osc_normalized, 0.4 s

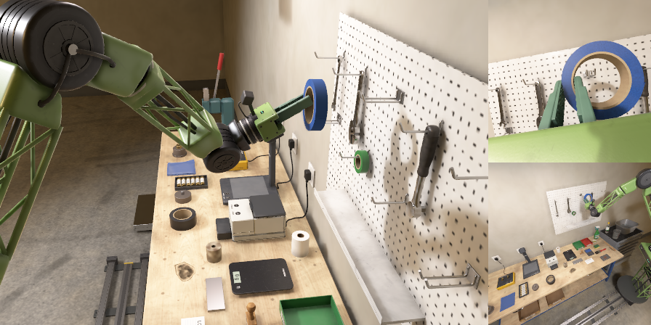R 923 -284 801, 58 -69 44, -79 -61 9, 18. Base. Camera 9 -655 1137, 76 46 -46, 51 -86 -2

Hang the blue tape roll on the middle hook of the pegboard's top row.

[0.096, -0.127, 0.006, 0.000, 0.000, 0.000, 0.99, 0.000, 0.000, 0.000]
